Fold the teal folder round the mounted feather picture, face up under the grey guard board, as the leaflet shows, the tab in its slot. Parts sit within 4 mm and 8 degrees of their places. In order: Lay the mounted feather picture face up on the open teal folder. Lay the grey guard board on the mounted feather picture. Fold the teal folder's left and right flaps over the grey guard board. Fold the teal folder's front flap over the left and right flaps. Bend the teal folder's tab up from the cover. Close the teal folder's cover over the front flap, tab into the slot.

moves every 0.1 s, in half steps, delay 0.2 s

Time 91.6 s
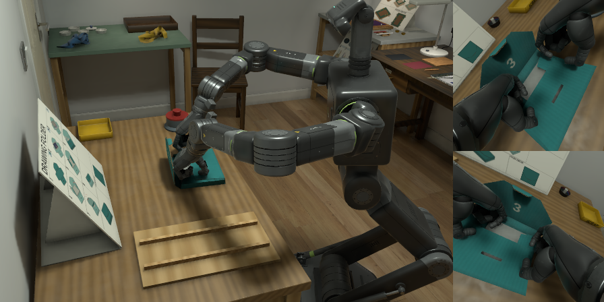C529 R474685576521596484405517476017t517524607i517569607m506544574r490540566l478539560e530627657 L479690547530594517592477468017t517476606i517431608m506457575r490460566l478461559e530620467

R499502480500458494500 Lt499500501
R499502478500458494500
R499504480500456494500
R499504480500456494500 Lt499501501
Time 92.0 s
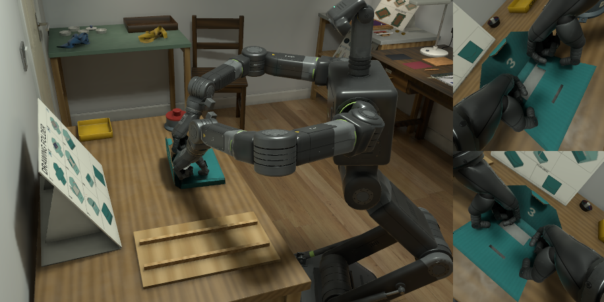C529 R474685572529595491416521450017t517524607i517569607m506544574r490540566l478539560e528631651 L479690547530594517592477468017t517476606i517431608m506457575r490460566l478461559e530620467

R499514486500466494500
R500522494
R500524506 L504500498t499501501
R499512516 L504500496
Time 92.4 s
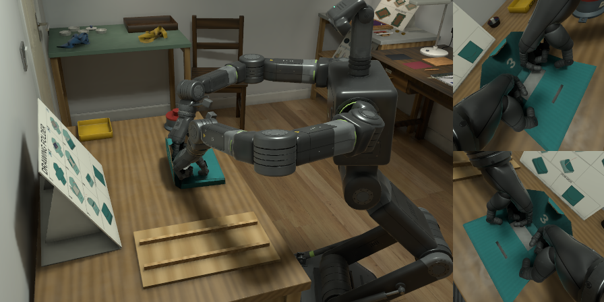C529 R474687569535594499433524430017t517524607i517569607m506544574r490540566l478539560e527636644 L479690547530594517592477468017t517476606i517431608m506457575r490460566l478461559e530620467

R497502524 L506500490
R497498526e503496514 L505500486
R495500528e503496514 L507500482
R493500530t500499500i500499500e503498514 L507500482
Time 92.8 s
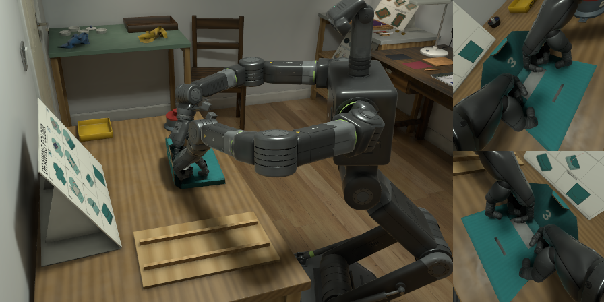C529 R473690571535594499433524430017t517525606i517570607m506544574r490540566l478539560e527637645 L479690546530594517592477468017t517476606i517431608m506457575r490460566l478461559e531620466

R495500526 L507500486t499501501
hold
hold
R500498504
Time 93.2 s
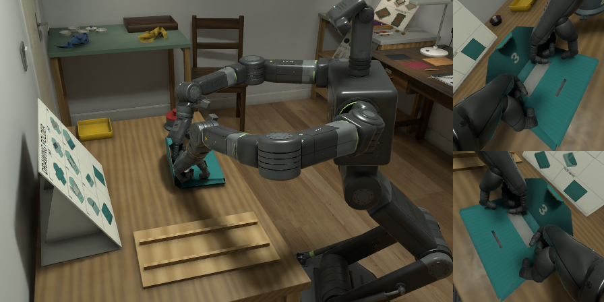C529 R472690576535594499433524430018t517524606i517570608m506544574r490540566l478539560e528636648 L480690543530594517592477468018t517476607i517430608m506457575r490460566l478461559e533621464

hold
Ri500498500
hold
L502500498
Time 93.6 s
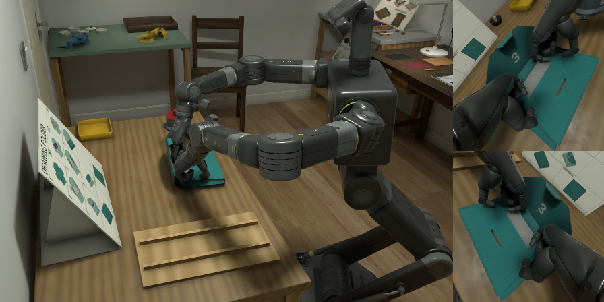C529 R472690576535594499433524430018t517524606i517570608m506544574r490540566l478539560e527636648 L480690543530594517592477468018t517476607i517430608m506457575r490460566l478461559e533621464

R500498506 L504500496
R500498508
hold
R502498504 L502500500t500500499
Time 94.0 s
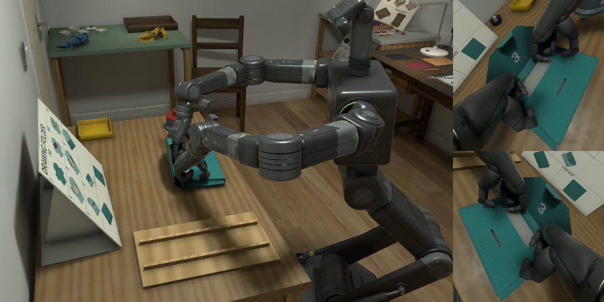C529 R472690576535594499433524430018t517524606i517570608m506544574r490540566l478539560e528636648 L480690542530594517592477468018t517476607i517430608m506457575r490460566l478461559e533621463

R504500492 L500500510
R507500480 L497500518
R511498469i500499499 L495498526
R511498469 L495498526500500500500
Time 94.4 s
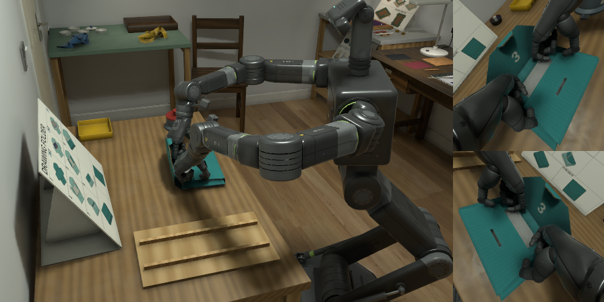C529 R472690575535594499433524430018t517524606i517569608m506544574r490540566l478539560e527636647 L480690543530594517592477468018t517476606i517430608m506457575r490460566l478461559e532621464

Ri500501500 Lt501499501
R504498494t500501500
hold
hold
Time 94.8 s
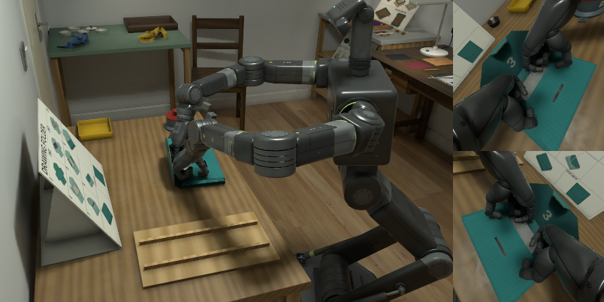C529 R473690570535594499433524430018t517524606i517569607m506544574r490540566l478539560e527636645 L479690547530594517592477468017t517476606i517431608m506457575r490460566l478461559e530621467

R508482506
R515468511498502500500
R534466530492512502500
R554478549486524503500e533486605 L504498504
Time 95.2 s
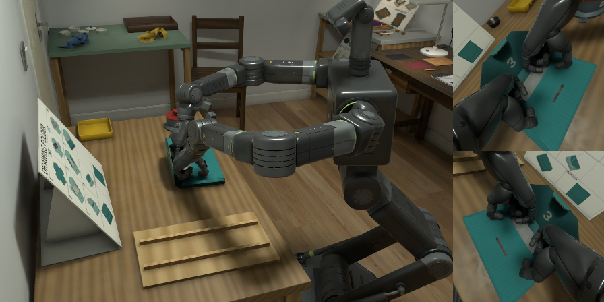C529 R475687571535594499433524430017t517525606i517569608m506544574r490540566l478539560e527635646 L479690547530594517592477468017t517476606i517431608m506457575r490460566l478461559e530621467

R569486563482532503500
R573490563482532503500
R573500561482532503500
R567508553484530501500
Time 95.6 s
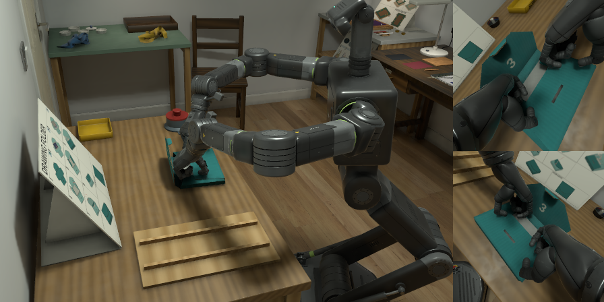C529 R484684579531594486422517440017t517525606i517569608m506544574r490540566l478539560e532633662 L479690547530594517592477468017t517475606i517431608m506457575r490460566l478461559e530621467

R546520536488522501500 Lt500500501
R521528515 L502498500
R506522502 L510486502
L520468505
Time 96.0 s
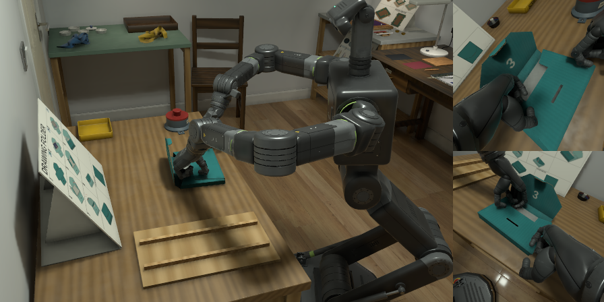C529 R494688587526592472412510453017t517525606i517569608m506544574r490540566l478539560e544636680 L479690547530594517592477468016t517475606i517431608m506457575r490460566l478461559e530621467

L541442516494494502500t500501500
Ri499502502e498500498 L555422525488490503500e508444508
L553404529484486505500e505428518
Ri499503502 L535398526484484505500
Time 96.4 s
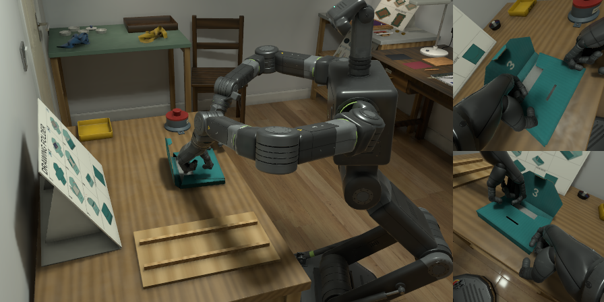C529 R494688587525592471412510453016t517525606i517568606m506544574r490540566l478539560e544636680 L485681549529595515593476471017t517476607i517431608m506457575r490460566l478461559e532615466

Ri499503502 L501398520484484505500
R502506500 L466406510484486503500
L430434497486486503500
Ri499503502 L407464490486486503500e477478553
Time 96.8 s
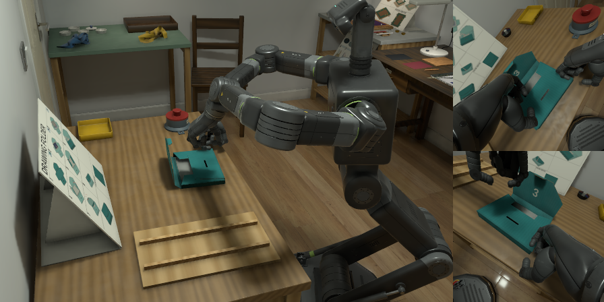C529 R494688587525592471412509453017t517525606i517569607m506544574r490540566l478539560e544635680 L488665553524597509596477482017t517476607i517431608m506457575r490460566l478461559e532605470

Ri499503503 L397500483484484505500e471494555
L403516483484486505500e471502553
Ri499504503 L435518485490490504500
hold
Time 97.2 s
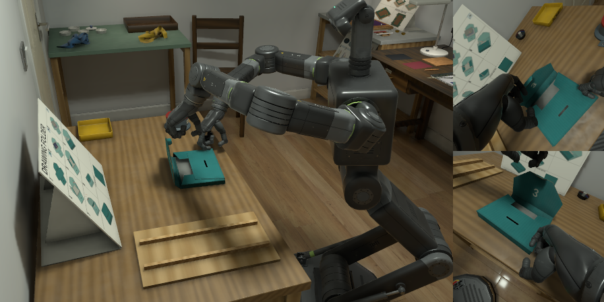C529 R494688587525592471412509453016t517525606i517568607m506544574r490540566l478539560e544636680 L468660550522598501597478495017t517476607i517431608m506457575r490460566l478461559e526601483

Ri499505503
hold
hold
Ri499505502 L482506497
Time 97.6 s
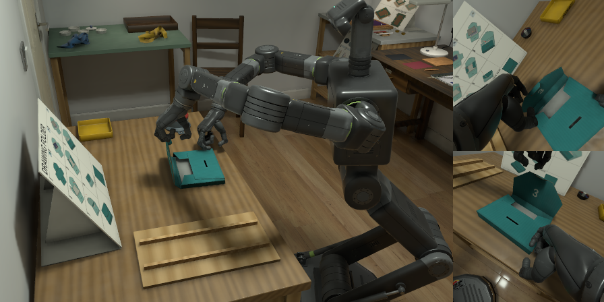C529 R494688587525592471412509453017t517525606i517569608m506544574r490540566l478539560e544636680 L465661549521598499598479497017t517476607i517431608m506457575r490460566l478461559e525602484

L468516492
L474534493
L498542500
L538532508500500506500
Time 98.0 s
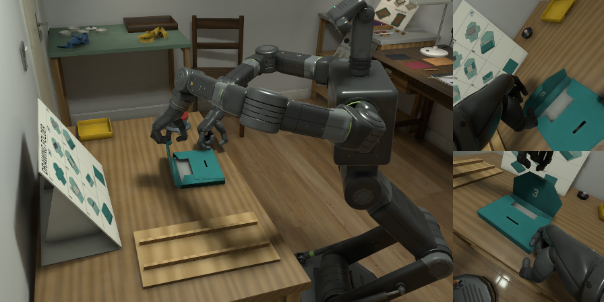C529 R494688587525592471412509453017t517525606i517569607m506544574r490540566l478539560e544636680 L460664548521598500598479497017t517476607i517431608m506457575r490460566l478461559e524604486

Ri499506503 L571512515501500512500e519482475
L589504520501500516500e525474471
L591514522501500516500
L587532522501500516500
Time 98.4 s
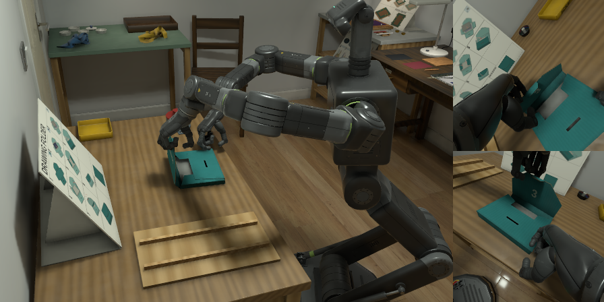C529 R494688587525592471412509453017t517525606i517569608m506544574r490540566l478539560e544636680 L470669551515599500599485497017t517476607i517431608m506457575r490460566l478461559e526603482

L579540518501500514500
L555532511500500508500
Ri498505503
hold
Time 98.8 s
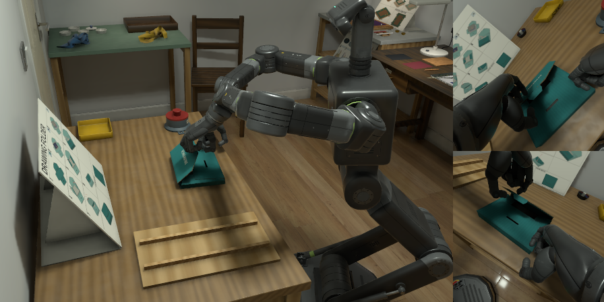C529 R494688587525592471412509453017t517525606i517569608m506544574r490540566l478539560e544636680 L485675554505600500600495497017t517476607i517430608m506457575r490460566l478461559e527603480

hold
L504520500500500502500
L504540502500500504500
L498548498500502508500
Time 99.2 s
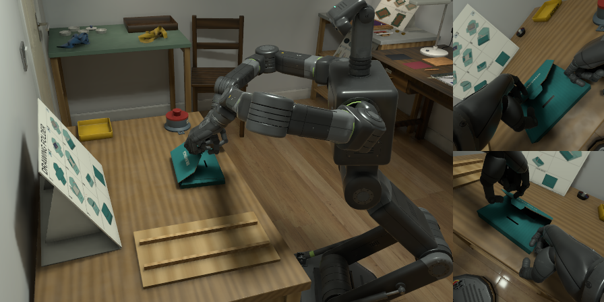C529 R494688587525592471412509453017t517525606i517569608m506544574r490540566l478539560e544636680 L485676554505600500600495498017t517476607i517431608m506457575r490460566l478461559e527604480

L486536497501500514500e490520506
L488528495499500516500e494510502
Ri499506502 L498520498501500514500
L502512500500500508500i500499500
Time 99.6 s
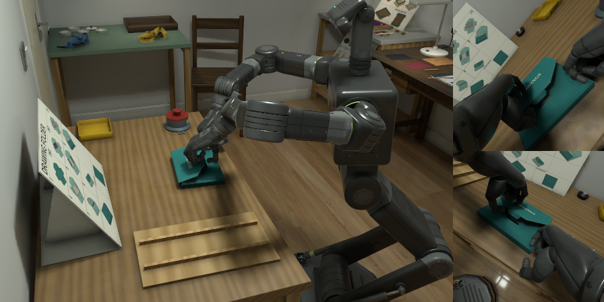C529 R494688587525592471412509453017t517525606i517569608m506544574r490540566l478539560e544636680 L483684554497600500600503497017t517476607i517431607m506457575r490460566l478461559e525608481

L502504500
hold
Lt500499499i500499501
hold
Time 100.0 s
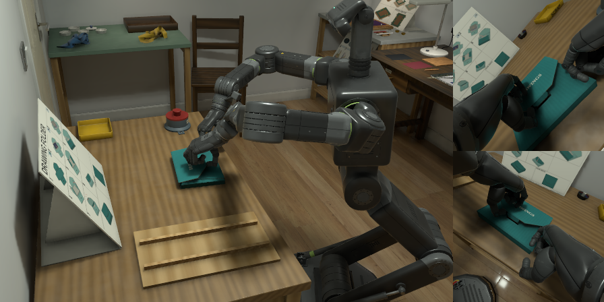C529 R494688587525592471412509453017t517525606i517570608m506544574r490540566l478539560e544636680 L483686554494600500600506497018t517476607i517431607m506457575r490460566l478461559e524609481

hold
L502500500
L504500500
L504502500500500502500
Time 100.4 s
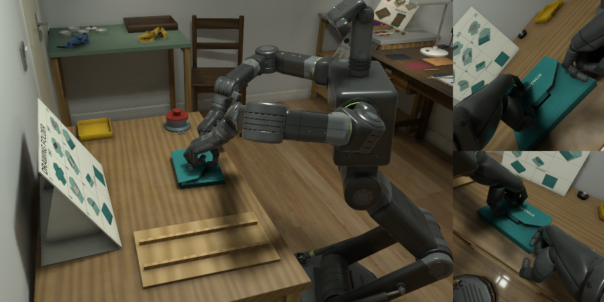C529 R494688587525592471412509453017t517525606i517570608m506544574r490540566l478539560e544636680 L483686554494600500600506497017t517476606i517430607m506457575r490460566l478461559e524609481

L502504500
L502506500
L502506500500500498500t500502500i499498500
Ri499505502 L502504500500500494500
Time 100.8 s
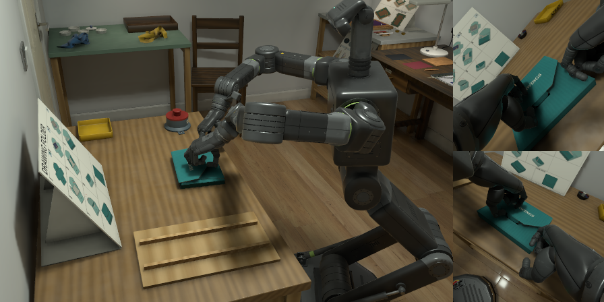C529 R494688587525592471412509453017t517525606i517570608m506544574r490540566l478539560e544636680 L484686554493600500600507497017t517475606i517430608m506457575r490460566l478461559e524609481

L504502500500500490500t500504501i499495501
L506502500500500490500
Ri498504503 L506502500499500488500t499502500i499496500
L502504500499500486500i499497500
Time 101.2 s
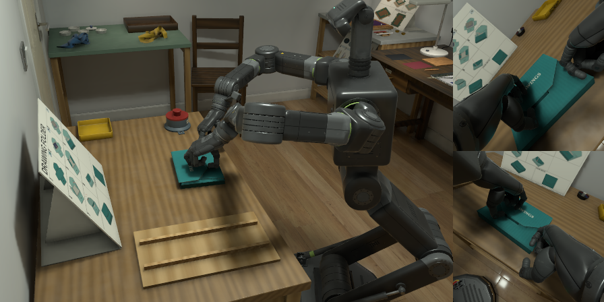C529 R494688587525592471412509453017t517525606i517570607m506544574r490540566l478539560e544636680 L485688554498600500600502497022t517479607i516427608m506457575r490460566l478461559e524610481

L500502500499500488500
Li499499501
L502496500500500500500
L502488500500500508500
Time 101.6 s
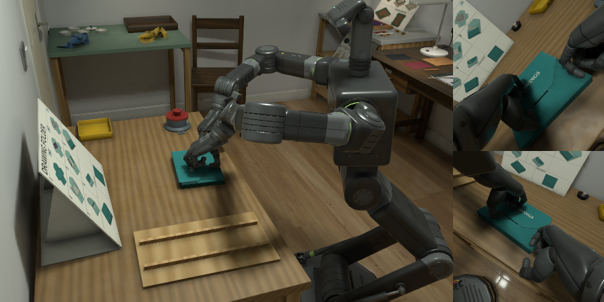C529 R494688587525592471412509453017t517525606i517570608m506544574r490540566l478539560e544636680 L485688554505600500600495497023t516480606i516426607m506457575r490460566l478461559e524609481

L502486500500500510500i499499501
L500488500i500501500
hold
Li500502499
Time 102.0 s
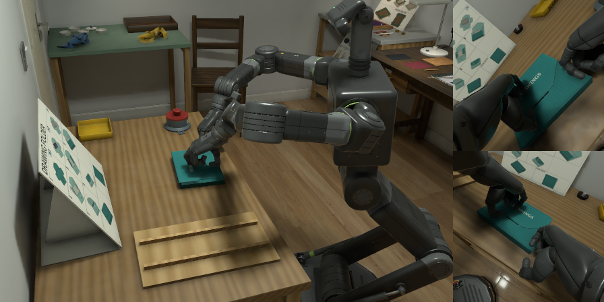C529 R494688587525592471412509453017t517525606i517570608m506544574r490540566l478539560e544636680 L485686554500600500600500497024t516480606i516425608m506457575r490460566l478461559e524609481

Ri499504502
L504498498502498500500t501497500i501503500
R502510500 L517492487504488500500t500498500i500502500m500500499
R502512500 L533488474508476498500t501492499i501507498m500500497r500499498l501500499e513492481
L542486466510468498500t500499500i500501500m501500500r500499500l501500500
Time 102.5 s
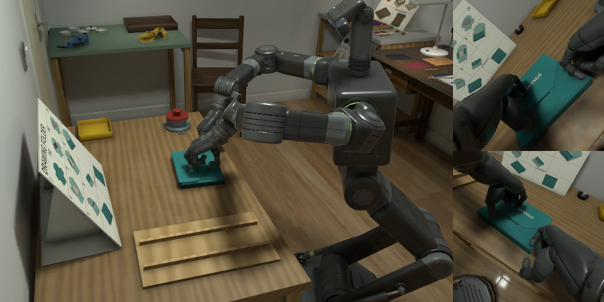C529 R494688587525592471412509453017t517525606i517569608m506544574r490540566l478539560e544636680 L486686554501600501600499500021t517478606i517428608m506457575r490460566l478461559e525609480

R504512500 L544490462512466497500t501495499i501506499m500500499r500500499l501500499
L544498462512466495500t500502500i500499501m500500501r500500501l500500501
L542500462512466495500t500499500i500503500
L542502462512466495500t500502501i500498501m500500501
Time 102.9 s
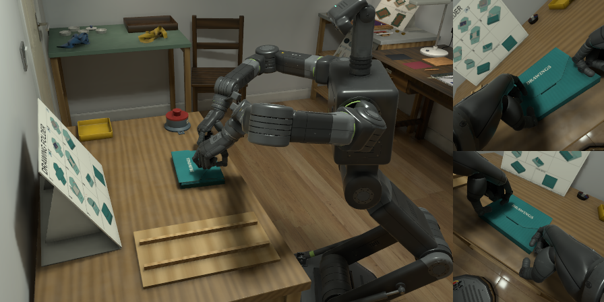C529 R494688587525592471412509453017t517525606i517569607m506544574r490540566l478539560e544636680 L494684547501600509598497521014t517474605i517433607m506457573r490460565l479461559e528609474

L542504460512466495500
L538512460512466495500e519512473
Ri498505503 L532520462510468496500e515510479
L519530477506478498500e503514488
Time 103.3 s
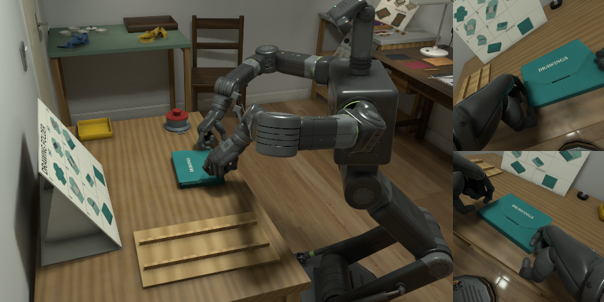C529 R494688587525592471412509453017t517525606i517569607m506544574r490540566l478539560e544636680 L501685540501598517590492542017t517475606i517431608m506457574r490460566l479461560e532611468

L508536496
Rt500499500 L499526512
L495512518
L495500518
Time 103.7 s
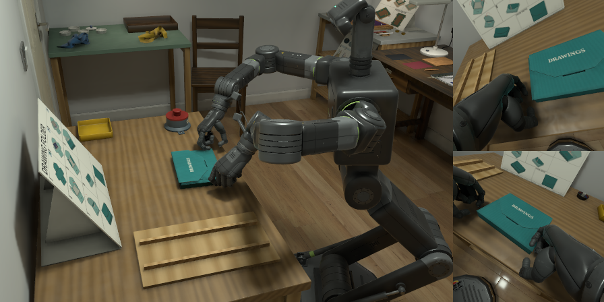C529 R494688587525592471412509453017t517525606i517569607m506544574r490540566l478539560e544636680 L504691538500598520586489551017t517475606i517431608m506457574r490460566l479461560e531614468

L497498516
Ri498506504 L499498514
L499498512i499500500
hold
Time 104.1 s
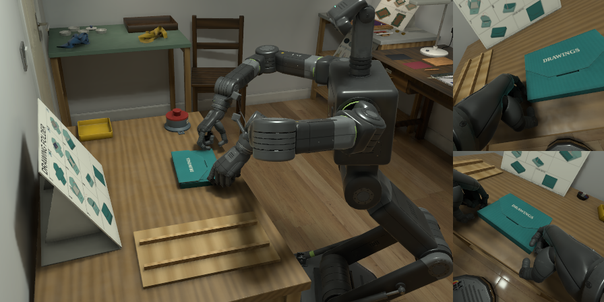C529 R494688587525592471412509453017t517524606i517569607m506544574r490540566l478539560e544636680 L503691541500598520586490551017t517475606i517430608m506457574r490460566l479461560e529614471

L498498506
L502496490
L505494476
L507496474
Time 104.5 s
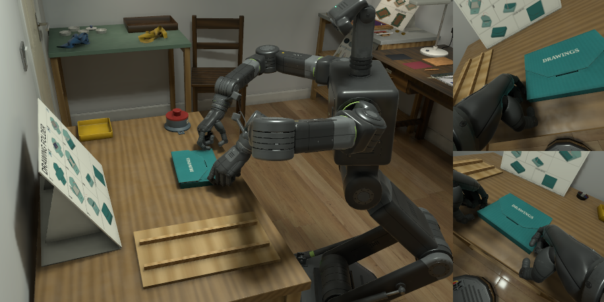C529 R494688587525592471412508453018t517524606i517569608m506544574r490540566l478539560e544636680 L503691541500598520586490551017t517475606i517430608m506457574r490460566l479461560e529614470

hold
hold
hold
R504494502 L500478500
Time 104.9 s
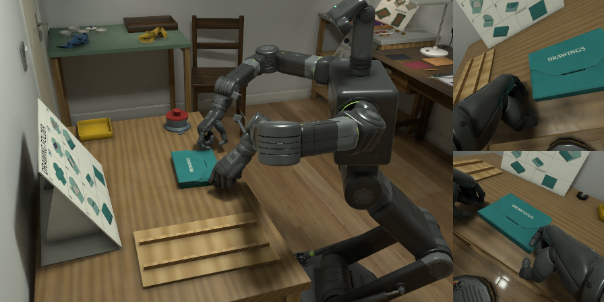C529 R494688587524592471412508453018t517524606i517569608m506544574r490540566l478539560e544636680 L504691537500598520586490550017t517475606i517430608m506457574r490460566l479461560e532614467

R502472502 L500458500502502500500e516474491
R498450504 L498442496506514502500
R492434508502498500500i500499499 L500440492508528504500
R487434519i501495497 L499440484512538503500
R477438527504500502500i501495497e502468502 L495444476512542503500
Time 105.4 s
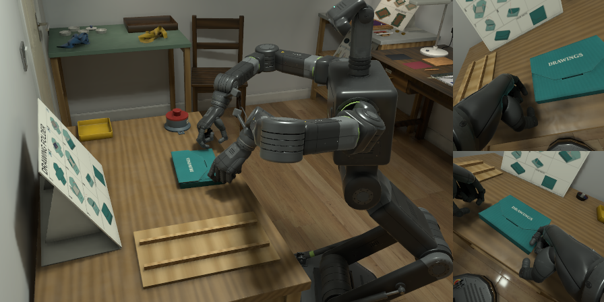C529 R494682587526592472412510453020t517524606i516575611m506544574r490540566l478539560e544632680 L503683537501598522588489545017t517475606i517430608m506457574r490460566l479461560e538611461

R468450538e504472504 L490448468514542503500
R462458542 L488454463512540503500
R460468548502500500500 L486460455512540503500
R462474546 L486468455512538503500
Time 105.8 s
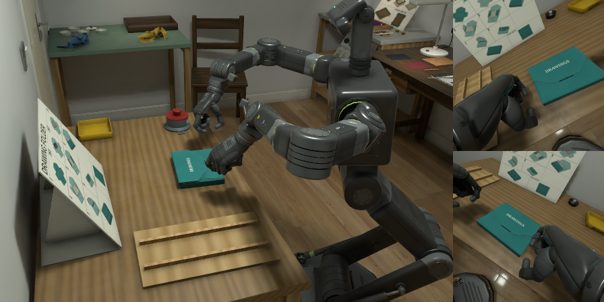C529 R489672593525593474412510453018t517524606i517570608m506544574r490540566l478539560e545627681 L502673532506595529597488519017t517475606i517430608m506457574r490460566l479461560e553615448

R473484531 L490480468508526504500
L497490488504512502500
L502496500
hold
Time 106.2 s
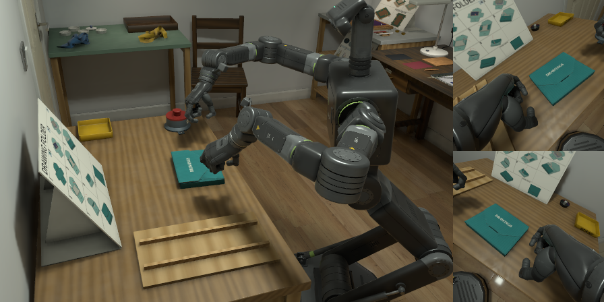C529 R482667600525593474412511453018t517524606i517570608m506544574r490540566l478539560e545627682 L500668525511593534599490498017t517475606i517430608m506457574r490460566l479461560e563620442

hold
hold
hold
R500498502
hold
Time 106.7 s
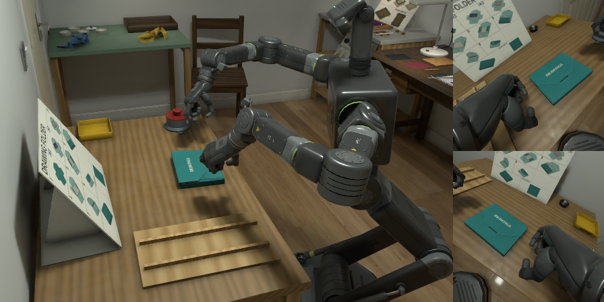C529 R482667600525593474412511453018t517524606i517570608m506544574r490540566l478539560e545627682 L500668525511593534599489497017t517475606i517430608m506457574r490460566l479461560e563620442

hold
hold
hold
hold
R502498502
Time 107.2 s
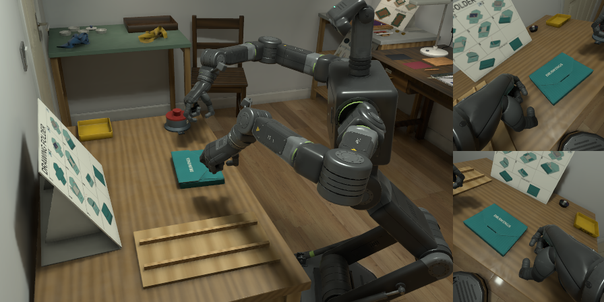C529 R482667600525593474412511453018t517524606i517570608m506544574r490540566l478539560e545627681 L500668525511593534599489497017t517475606i517430608m506457574r490460566l479461560e563620442

hold
hold
hold
hold
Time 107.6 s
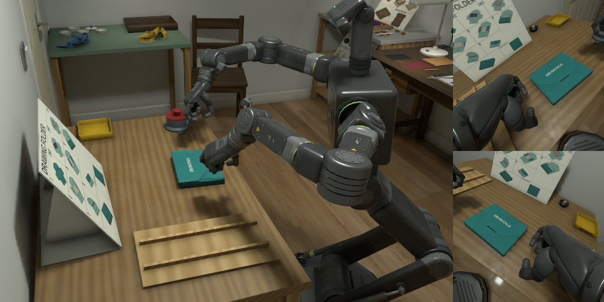C529 R482667600525593474412511453018t517524606i517570608m506544574r490540566l478539560e545627681 L500668525511593534599489497017t517475606i517430608m506457574r490460566l479461560e563620442

done
